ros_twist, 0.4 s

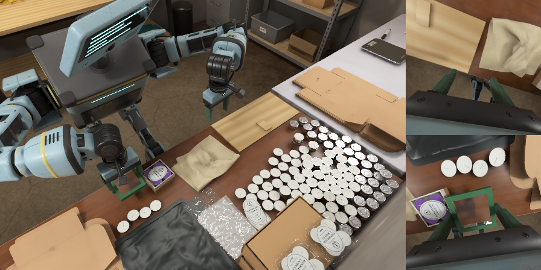R 493 -118 73, 0 -1 -100, 3 -100 1, 90. L 463 286 123, -1 0 -100, 12 -99 0, 76. Base. Camera 988 -159 789, -53 38 -76, 60 80 -2

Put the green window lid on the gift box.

right_twist: {linear: {x: 0.074, y: 0.209, z: -0.006}, angular: {x: 0.00, y: 0.01, z: 0.17}}
right_gripper: {position: 0.088}
left_twist: {linear: {x: 0.000, y: 0.000, z: 0.000}, angular: {x: 0.00, y: 0.00, z: 0.00}}
left_gripper: {position: 0.076}
cmd_vel: {linear: {x: 0.000, y: 0.000}, angular: {z: 0.000}}
